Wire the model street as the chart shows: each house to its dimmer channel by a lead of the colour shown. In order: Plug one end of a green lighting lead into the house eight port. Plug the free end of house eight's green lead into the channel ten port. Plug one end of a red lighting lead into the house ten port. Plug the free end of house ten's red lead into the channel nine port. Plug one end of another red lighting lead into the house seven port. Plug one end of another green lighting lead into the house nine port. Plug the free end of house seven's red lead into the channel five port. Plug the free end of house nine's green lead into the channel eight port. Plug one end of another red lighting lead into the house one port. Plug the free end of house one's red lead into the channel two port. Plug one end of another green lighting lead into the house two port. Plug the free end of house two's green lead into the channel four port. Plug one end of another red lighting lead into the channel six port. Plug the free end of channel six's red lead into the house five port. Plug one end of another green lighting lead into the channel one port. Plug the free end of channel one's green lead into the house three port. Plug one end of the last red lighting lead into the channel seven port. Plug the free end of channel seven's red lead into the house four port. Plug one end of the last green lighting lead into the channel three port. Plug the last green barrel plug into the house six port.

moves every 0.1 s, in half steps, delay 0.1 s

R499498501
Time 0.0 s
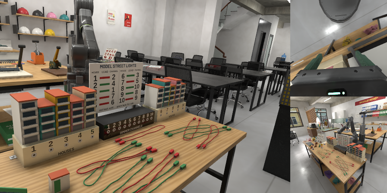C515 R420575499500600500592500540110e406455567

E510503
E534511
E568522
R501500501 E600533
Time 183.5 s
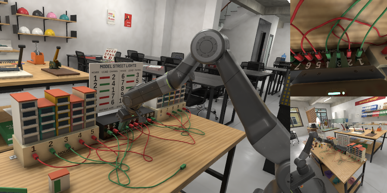C515 R478605479467589532430500428012e551498409

R505500496503500503508
hold
hold
R503494497
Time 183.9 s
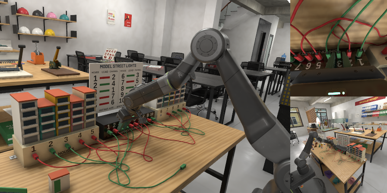C515 R478605479466588533430500428020e551497409

R511472491
R522448480503506500500
R547432460503528500500
R572434440500552500500
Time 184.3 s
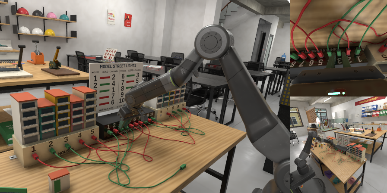C515 R482598476467588535427501431020e557491403

R592456423500566500500
R602486416501570502500
R605502410501572502500
R607506409500572500500
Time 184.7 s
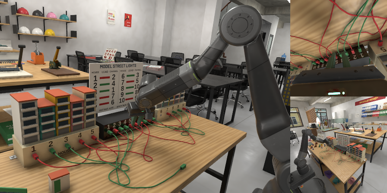C515 R498591462483587546406500466020e566483393

R608506408502572499500
R609506405502572499500
R607510404500572500500
R606516405499570498500
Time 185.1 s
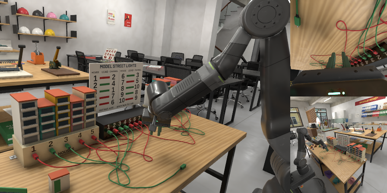C515 R521592443508587549401500517020e573477383

R595522414499564498500
R581524425499556498500
R557520446499540498500
R535514467499524498500
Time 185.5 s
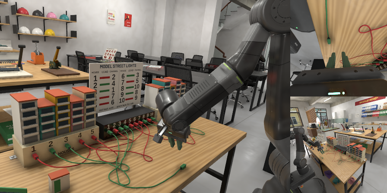C515 R542596423531587540422499562020e577475376

R519510482499512498500
R509504492
hold
R502500499
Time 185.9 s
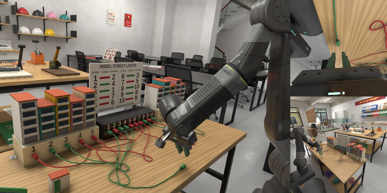C515 R545598420534586537427500568020e577475376

hold
hold
R504524505
R506548508498496501500
R508560507
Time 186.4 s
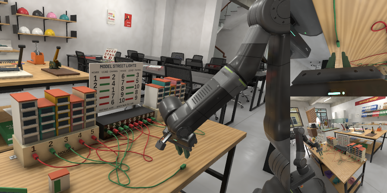C515 R546603421534587537426500567020e573477377

R507556505500496500500
R504544502
R501528502
R503514500
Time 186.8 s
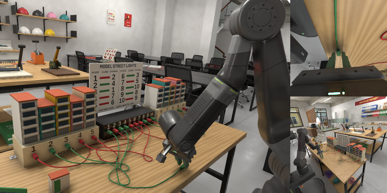C515 R546612421534586537425501566020e565480379

hold
hold
R500498500500500500480
hold
hold
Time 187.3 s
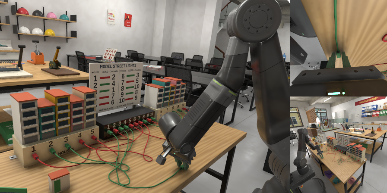C515 R546613421533587537425501566020e563481379

hold
hold
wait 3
R503472500501498502500
R501442504501494502500
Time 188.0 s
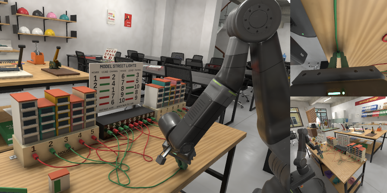C515 R546611421533586538424500565012e565480379

R500416526498480501500
R500408554500464500500
R501432591500456500500
R501466617502454499500
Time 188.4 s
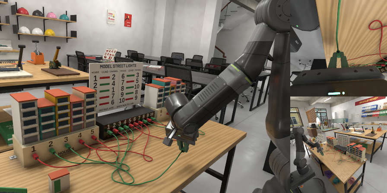C515 R546595432523587543412500547012e583473379

R501488632502452499500
R500496634503452500500
R500500634503452500500
R500502634501452502500
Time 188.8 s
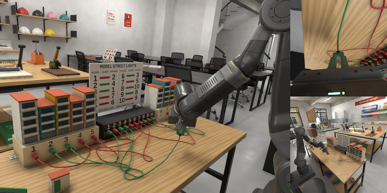C515 R546593460507587549401501514012e585474389

R501502632501452502500
R501500630501454502500
R500500621503456500500
R499500614503458500500
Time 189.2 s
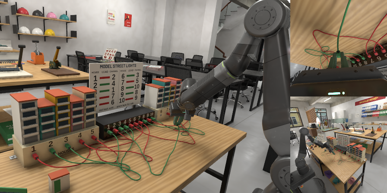C515 R547593487490587549402500480012e585478403

R500500608501460502500
R500500605501462502500
R500502605500462500500
R496506611502458499500
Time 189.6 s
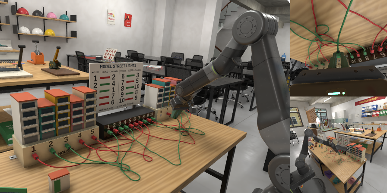C515 R547593508477586545410499457012e584482413

R491516613502454499500
R479538592501458502500
R470552565501468502500
R472544538503482500500
